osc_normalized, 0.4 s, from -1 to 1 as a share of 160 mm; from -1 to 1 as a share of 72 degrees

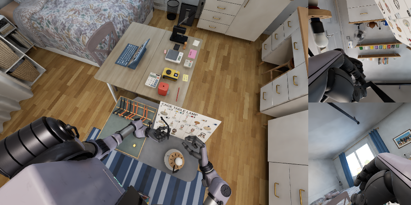R 351 -49 366, -16 97 -17, 83 23 51, 15, tips 15 32 125, 22 61 125, 5 62 125, -11 40 66, -27 38 59. L 349 67 291, 55 -19 82, -2 97 24, 0, tips 14 -38 124, 21 -55 125, 5 -45 63, -12 -43 55, -28 -40 50. Base. Head 44 67. Camera 202 40 1008, 28 27 -92, 69 -72 0

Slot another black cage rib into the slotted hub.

[0.026, 0.014, 0.003, 0.021, 0.039, 0.009, 0.70, 0.000, 0.000, 0.000, 0.000, 0.000, 0.000, 0.000, 0.000, 0.000, 0.000, 0.000, 0.000, 0.000, 0.000, 0.000, 0.054, -0.186, 0.113, -0.212, 0.202, -0.027, 1.00, 0.000, 0.000, 0.000, 0.000, 0.000, 0.000, 0.000, 0.000, 0.000, 0.000, 0.000, 0.000, 0.000, 0.000, 0.000, 0.000, 0.000, 0.000, 0.000, 0.000]
